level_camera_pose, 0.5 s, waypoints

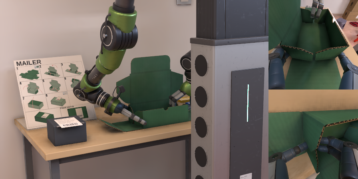R 170 465 1785, -50 87 0, -76 -44 -49, 20, tips 0 -19 129, 12 18 130, -12 18 130. L -7 459 1698, 76 54 36, 39 5 -92, 126, tips 0 76 143, 12 -76 145, -12 -70 145. Base. Camera 492, -1 20 98, 100 3 0
R543616696450587500424456451020t500500500i500500500m500500500 L498615675576554536539505408126t500500500i500500500m500500500 B500500500

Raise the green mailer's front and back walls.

R544616693450586500425456451020 L499616674575555536540506409117t500488504i500502501m500515503
